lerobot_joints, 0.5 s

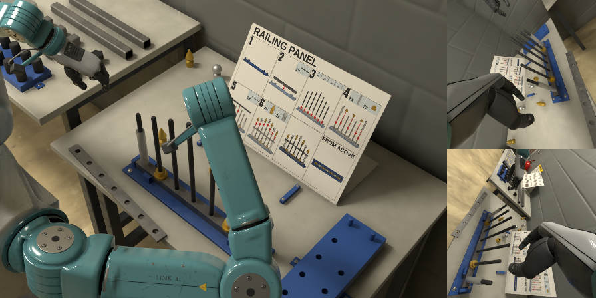R joints 91 57 -34 120 95 -97 -4, 451 -241 352, 23 -14 -96, 50 86 0, 22, tips 15 21 124, 15 73 125, 6 43 74. L joints 104 55 -70 132 80 -74 15, 454 147 261, 25 15 -96, -51 86 0, 21, tips 15 -22 124, 15 -72 125, 6 -44 74. Torso joints 218. Base. Camera -88 -760 1117, 51 47 -73, 68 -74 0
{"right_j1.pos": 91.2, "right_j2.pos": 57.2, "right_j3.pos": -33.6, "right_j4.pos": 120.0, "right_j5.pos": 94.6, "right_j6.pos": -96.9, "right_j7.pos": -4.3, "right_grip.pos": 23, "right_thumb_x.pos": 15.2, "right_thumb_y.pos": 21.2, "right_thumb_z.pos": 124.2, "right_index_x.pos": 15.2, "right_index_y.pos": 72.8, "right_index_z.pos": 125.5, "right_middle_x.pos": 6.2, "right_middle_y.pos": 43.3, "right_middle_z.pos": 74.1, "left_j1.pos": 103.9, "left_j2.pos": 55.0, "left_j3.pos": -69.8, "left_j4.pos": 131.9, "left_j5.pos": 79.8, "left_j6.pos": -74.3, "left_j7.pos": 14.6, "left_grip.pos": 22, "left_thumb_x.pos": 15.4, "left_thumb_y.pos": -21.5, "left_thumb_z.pos": 124.1, "left_index_x.pos": 15.5, "left_index_y.pos": -72.0, "left_index_z.pos": 125.1, "left_middle_x.pos": 6.5, "left_middle_y.pos": -43.8, "left_middle_z.pos": 73.8, "t1.pos": 217.6, "forward.pos": 0.0, "left.pos": 0.0, "turn_left.pos": 0.0}

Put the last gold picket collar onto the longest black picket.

{"right_j1.pos": 91.4, "right_j2.pos": 57.2, "right_j3.pos": -33.4, "right_j4.pos": 120.3, "right_j5.pos": 94.8, "right_j6.pos": -97.0, "right_j7.pos": -3.9, "right_grip.pos": 23, "right_thumb_x.pos": 15.0, "right_thumb_y.pos": 21.9, "right_thumb_z.pos": 124.2, "right_index_x.pos": 15.2, "right_index_y.pos": 72.4, "right_index_z.pos": 125.5, "right_middle_x.pos": 6.2, "right_middle_y.pos": 43.4, "right_middle_z.pos": 74.3, "left_j1.pos": 104.1, "left_j2.pos": 55.2, "left_j3.pos": -69.7, "left_j4.pos": 132.3, "left_j5.pos": 80.0, "left_j6.pos": -74.4, "left_j7.pos": 14.7, "left_grip.pos": 22, "left_thumb_x.pos": 15.1, "left_thumb_y.pos": -21.2, "left_thumb_z.pos": 124.1, "left_index_x.pos": 15.5, "left_index_y.pos": -71.1, "left_index_z.pos": 125.1, "left_middle_x.pos": 6.4, "left_middle_y.pos": -43.9, "left_middle_z.pos": 73.6, "t1.pos": 217.5, "forward.pos": 115.9, "left.pos": -1.8, "turn_left.pos": -0.2}
